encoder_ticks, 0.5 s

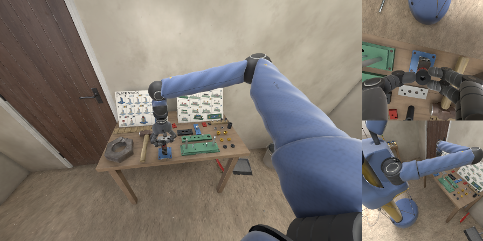R joints 100 27 -104 114 -77 4 84, 667 -41 908, 0 2 -100, -3 100 2, 23, tips 0 -25 159, 15 20 160, -15 20 159. Torso joints 670. Base. Head -14 38. Camera 141 -26 1498, 76 -19 -62, -24 -97 0
3183,2355,867,3341,1173,2094,3007,23,0,-25,159,15,20,160,-15,20,159,670,0,0,2048,1889,2481

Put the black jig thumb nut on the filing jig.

3184,2353,864,3346,1172,2082,3624,8,0,-17,155,15,15,158,-15,13,157,671,0,0,2048,1890,2481
